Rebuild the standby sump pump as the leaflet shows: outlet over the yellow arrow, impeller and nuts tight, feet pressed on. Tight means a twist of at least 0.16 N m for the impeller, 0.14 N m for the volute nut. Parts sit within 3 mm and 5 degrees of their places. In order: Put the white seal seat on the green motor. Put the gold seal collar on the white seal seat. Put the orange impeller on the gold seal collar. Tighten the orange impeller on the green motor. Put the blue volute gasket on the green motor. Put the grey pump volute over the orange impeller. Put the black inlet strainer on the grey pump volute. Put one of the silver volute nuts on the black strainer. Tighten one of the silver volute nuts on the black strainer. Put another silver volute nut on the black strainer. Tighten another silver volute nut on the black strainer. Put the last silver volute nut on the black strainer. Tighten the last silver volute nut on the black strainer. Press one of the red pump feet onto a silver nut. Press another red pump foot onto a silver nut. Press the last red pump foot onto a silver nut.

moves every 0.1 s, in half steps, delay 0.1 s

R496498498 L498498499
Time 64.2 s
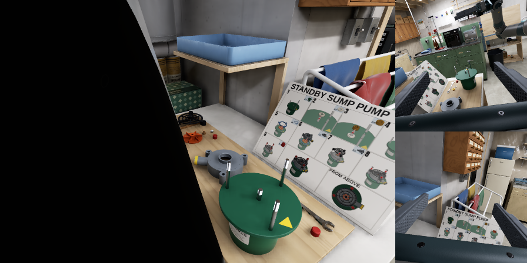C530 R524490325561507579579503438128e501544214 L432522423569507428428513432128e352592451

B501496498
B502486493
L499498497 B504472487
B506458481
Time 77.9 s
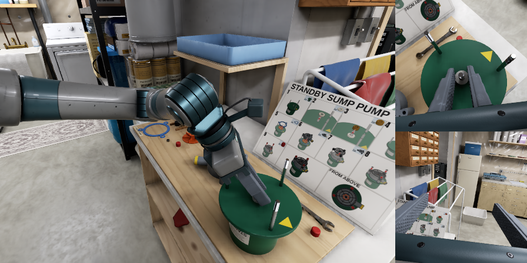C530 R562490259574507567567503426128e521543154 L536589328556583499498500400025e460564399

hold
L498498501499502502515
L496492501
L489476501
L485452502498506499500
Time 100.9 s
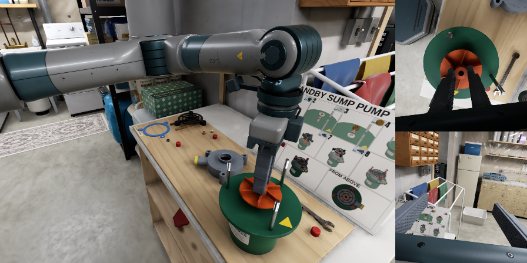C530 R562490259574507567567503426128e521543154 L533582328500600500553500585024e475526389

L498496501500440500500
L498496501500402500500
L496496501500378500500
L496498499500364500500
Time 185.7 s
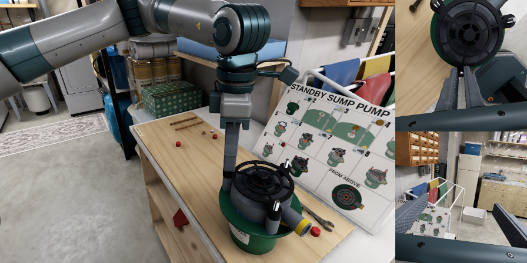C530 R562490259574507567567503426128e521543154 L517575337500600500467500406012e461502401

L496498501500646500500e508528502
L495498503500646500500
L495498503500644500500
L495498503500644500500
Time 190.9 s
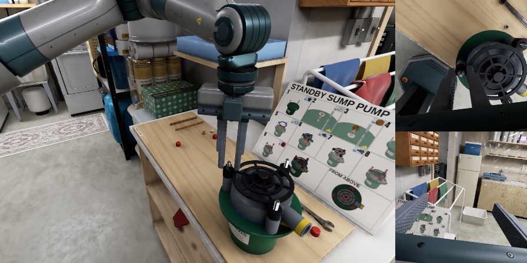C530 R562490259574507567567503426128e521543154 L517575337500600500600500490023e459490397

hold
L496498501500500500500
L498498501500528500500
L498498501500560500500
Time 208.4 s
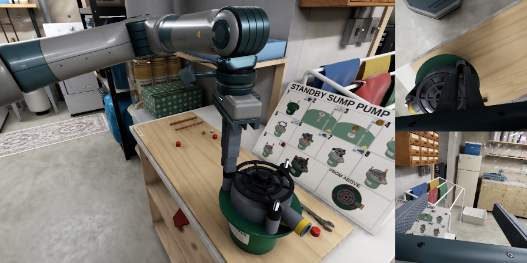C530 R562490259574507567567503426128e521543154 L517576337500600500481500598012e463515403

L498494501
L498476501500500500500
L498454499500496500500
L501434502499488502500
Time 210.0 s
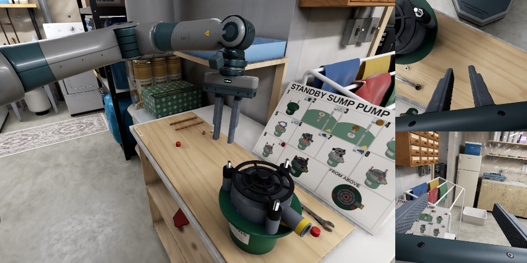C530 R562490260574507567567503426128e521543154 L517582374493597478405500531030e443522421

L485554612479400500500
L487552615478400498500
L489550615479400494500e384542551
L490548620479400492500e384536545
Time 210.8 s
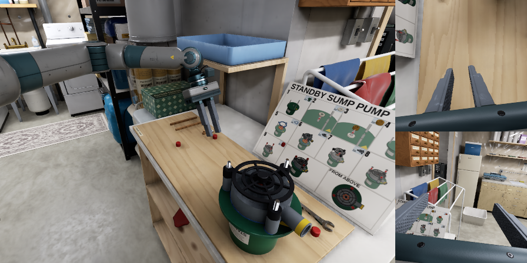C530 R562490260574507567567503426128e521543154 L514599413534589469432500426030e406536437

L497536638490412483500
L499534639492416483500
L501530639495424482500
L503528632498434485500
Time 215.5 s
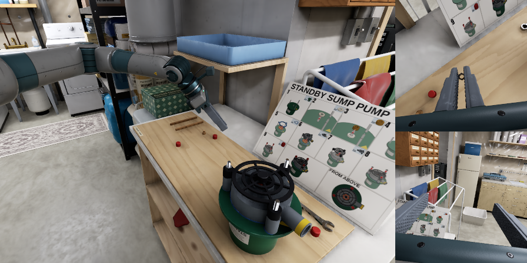C530 R562490260574507567567503426128e521543154 L526593411560580502503501400012e405534437

L545444382
L545444382
L545444382e596472469
L545442382498498499500e598468463
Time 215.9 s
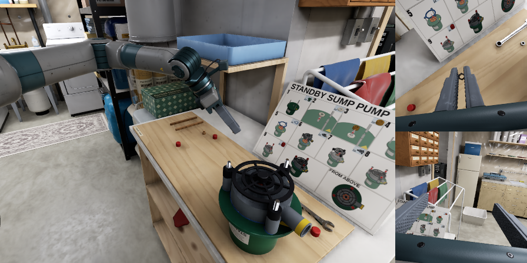C530 R562490260574507567567503426128e521543154 L534584392560580502503501400012e420531433

L545442382e599464457
L543444383e601466449
L541444383e598466446
L539444382501500498500e595464441
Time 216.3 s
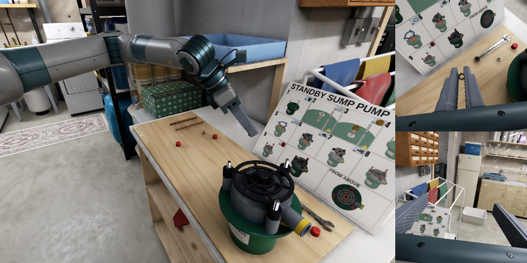C530 R562490260574507567567503426128e521543154 L542575372560580502504500400012e436525425

L538444380
L534448377
L532454378
L525468389
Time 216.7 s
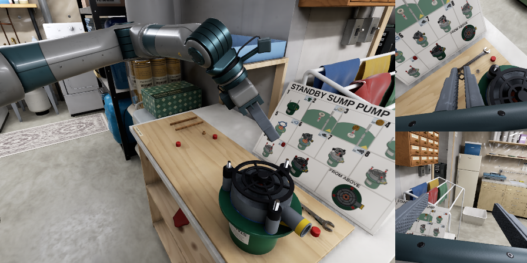C530 R562490259574507567567503426128e521543154 L548567352560580502504500400012e451519414

L518484405500498500500
L510504434
L505516460
L500518484
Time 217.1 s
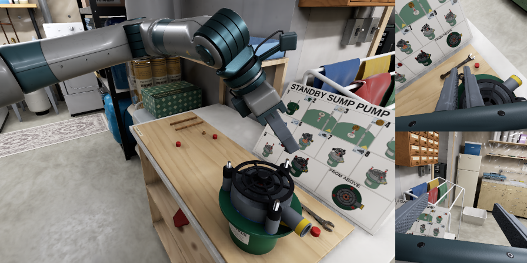C530 R562490259574507567567503426128e521543154 L551566339560580503505500400012e460518406

L497510495e505504495
Le503498497
hold
hold
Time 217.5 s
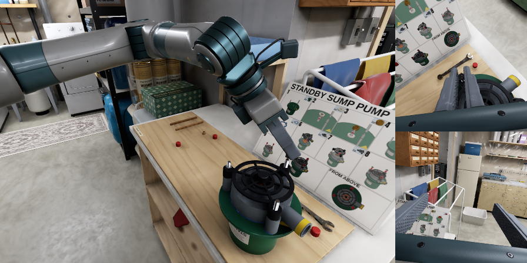C530 R562490260574507567567503426128e521543154 L551568338560580503505500400012e461518405

L498498499
hold
hold
L495498503
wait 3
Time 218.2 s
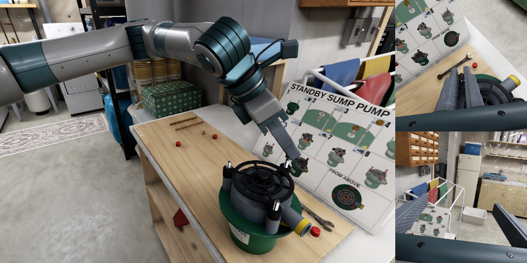C530 R562490259574507567567503426128e521543154 L551568338560580503504500400012e461518406

hold
L498500501
L496502501
L495506503
L495508503
L498510501
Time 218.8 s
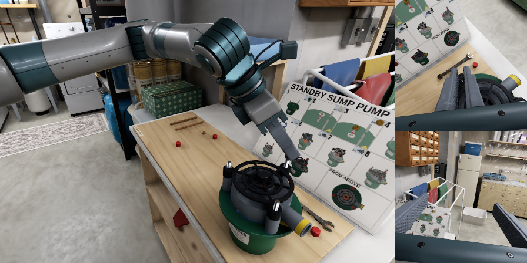C530 R562490259574507567567503426128e521543154 L551568339560580503504500400012e460519406

L498510501
L498510499
L496510501
L496510501
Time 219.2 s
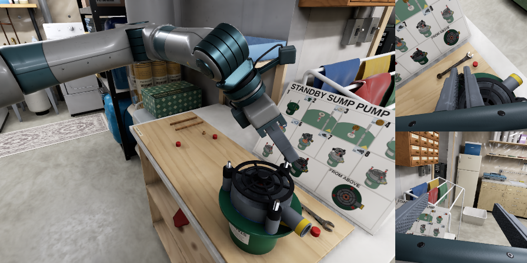C530 R562490259574507567567503426128e521543154 L551570339560580503504500400012e461520406

L496510501
L498512501
L498512501
L498510501
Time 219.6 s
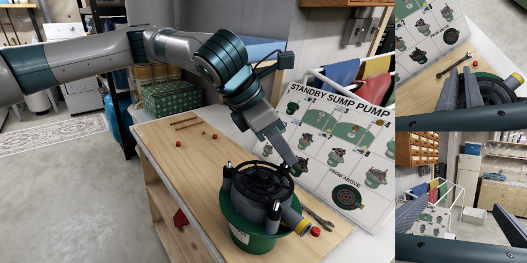C530 R562490259574507567567503426128e521543154 L551573339560580503504500400012e461521406

hold
hold
hold
L495500503500500500511
L495498503
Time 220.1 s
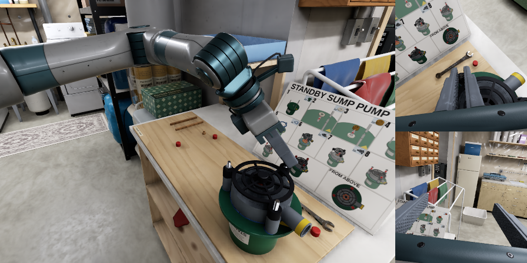C530 R562490259574507567567503426128e521543154 L551573338561579503504500400012e461522406

L498496501499494504500
L498496501500488508500
L500498500497474518500
L499500502497462526500
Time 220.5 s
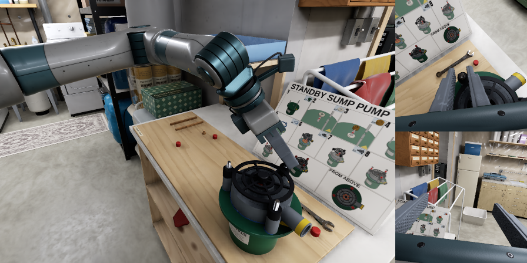C530 R562490260574507567567503426128e521543154 L551573339558581505508500400023e463521404

L497500503493446533500
L493500502489436539500
L489500501482426541500
L489500501478422542500
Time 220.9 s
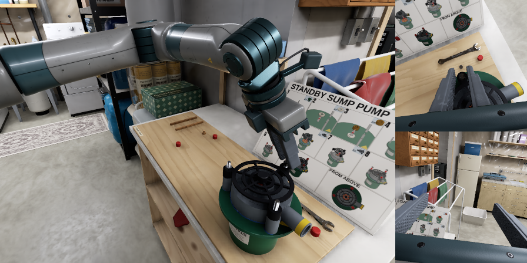C530 R562490259574507567567503426128e521543154 L551574339538591515538500407023e471517393

L487502501473422538500
L488502499471426536500
L490502497472434527500
L493502496473444522500
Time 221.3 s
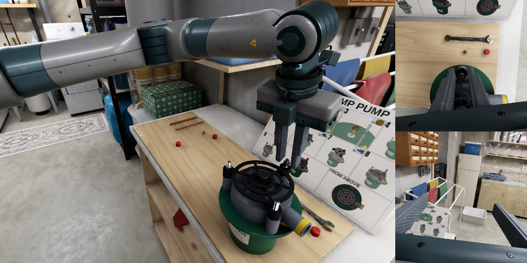C530 R562490259574507567567503426128e521543154 L550574339511599511574500432023e477519384

L495500496479458515500
L494500498485470510500
hold
L496498499496492501477
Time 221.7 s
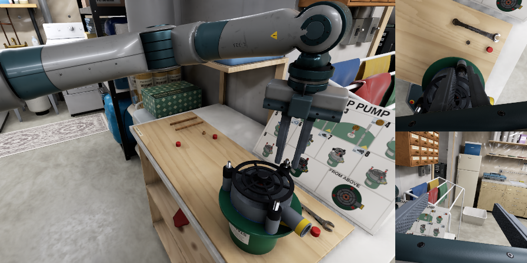C530 R562490259574507567567503426128e521543154 L549575339500600501588501452023e478521383

L498498501
hold
hold
hold
hold
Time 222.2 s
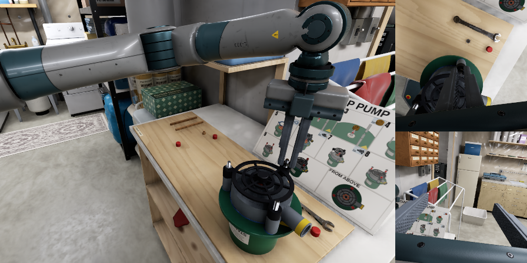C530 R562490259574507567567503426128e521543154 L549575338500600500589500454012e477521383

L496498501500544500500
L496498501500588500500
L498498501500626500500
L498498501500638500500
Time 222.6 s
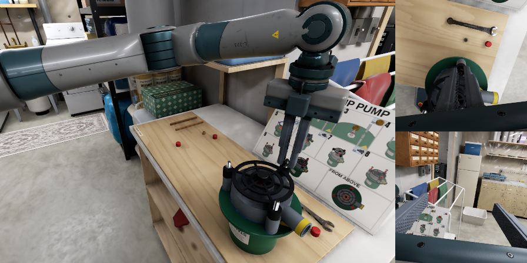C530 R562490259574507567567503426128e521543154 L549575338500600500566500424012e477521383

L498498501500644500500
L498498501500644500500
L498498501500646500500
L498498501500646500500
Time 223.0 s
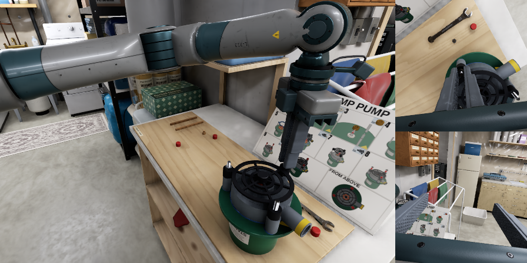C530 R562490259574507567567503426128e521543154 L549575338499600500490500401012e478521383

L498498501500646500500
L498498501498646499500
L498498501498646499500
L498498501498646499500
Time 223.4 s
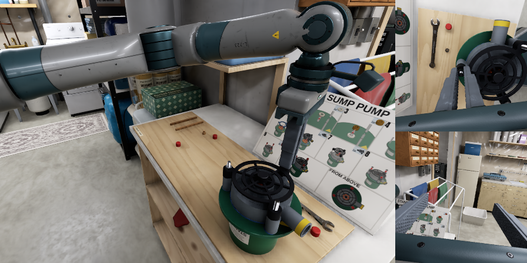C530 R562490259574507567567503426128e521543154 L549575338500600500419500441012e478521383

L498498501500644500500
L498498501500644500500
L498498501500646500500
L498498501500646500500
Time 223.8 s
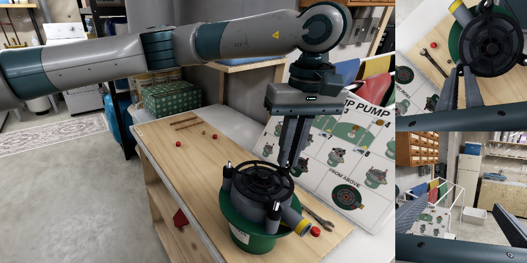C530 R562490259574507567567503426128e521543154 L549575338500600500402500519012e478521383

L498498501500646500500
L498498501500646500500
L498498501500646500500
L498498501500646500500
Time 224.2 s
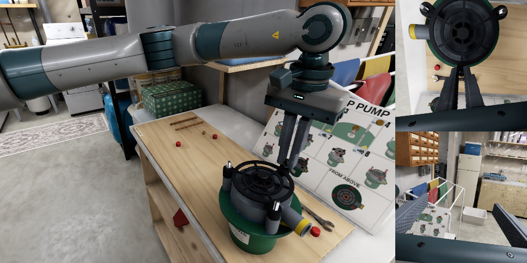C530 R562490259574507567567503426128e521543154 L549575338500600500448500586012e478521383

L498498501500646500500
L496498501500638500500
L496498501500600500500
hold
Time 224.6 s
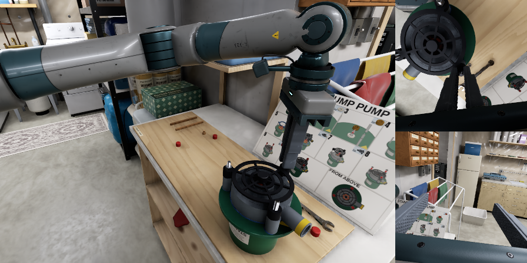C530 R562490259574507567567503426128e521543154 L549575338500600500523500597012e478521383

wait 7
L494498500
hold
hold
hold
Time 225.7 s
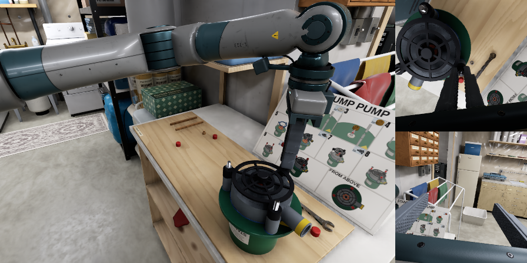C530 R563490259574507567567503426128e521543154 L549575338500600500530500595012e477521383

L494496500500472500511
L494496500500442500500
L496494501500404500500
L496494501500378500500
L496494501500362500500
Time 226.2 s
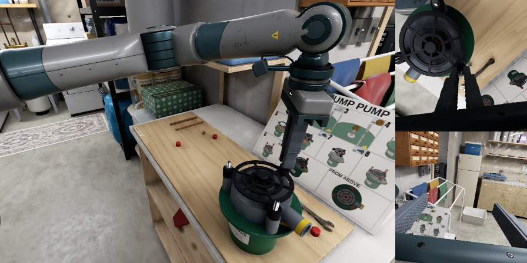C530 R563490259574507567567503426128e521543154 L549575338500600500497500600012e477521383

L496494501500354500500
L496494501500354500500
L496498501500354500500
L498498499500354500500e501506496
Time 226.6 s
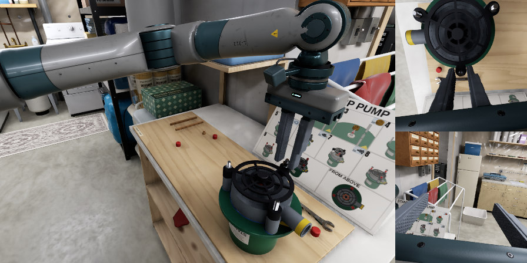C530 R562490260574507567567503426128e521543154 L549574339500600500425500566023e477520383

L498498501500354500500
L498498501500354500500
L498498501500354500500
L496498501500354500500
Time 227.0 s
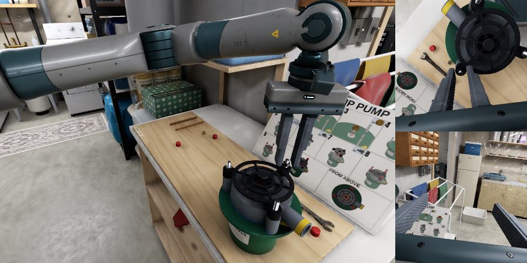C530 R562490259574507567567503426128e521543154 L549574339499600500401499489023e477520383

L496498501500354500500
L496498501500354500500
L498498501502354501500
L498496499502356501500
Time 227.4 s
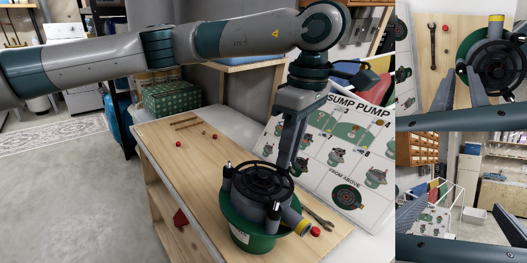C530 R562490259574507567567503426128e521543154 L549575339499600500441499419023e477520383

L496496499502356499500
L496498501501354498500
L496498501501358498500
L497498503500384500500
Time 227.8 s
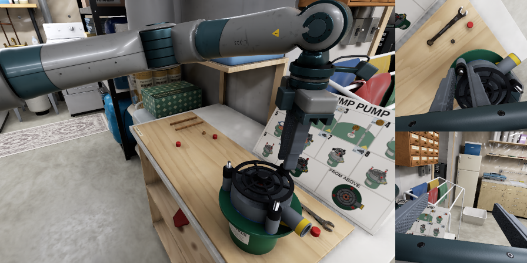C530 R562490259574507567567503426128e521543154 L549574339500600500520500402023e477519384

L498498501500416500500e507508491
L498498499500440500500
L496498499500450500500
L496498499500452500500
